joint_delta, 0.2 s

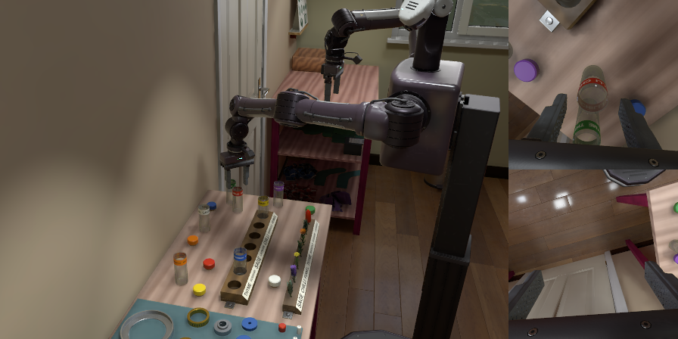R joints 162 57 -145 118 -85 33 135, 397 -321 366, 0 0 -100, 0 100 0, 110. L joints 89 -2 -116 39 -72 19 96, 616 51 116, 0 0 -100, 63 78 0, 56. Torso joints 868. Base. Camera -45 1392 912, 36 -82 -44, -91 -41 1

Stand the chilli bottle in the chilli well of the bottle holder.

R500500500500500500500500 L476497495486521493492500 B500500500
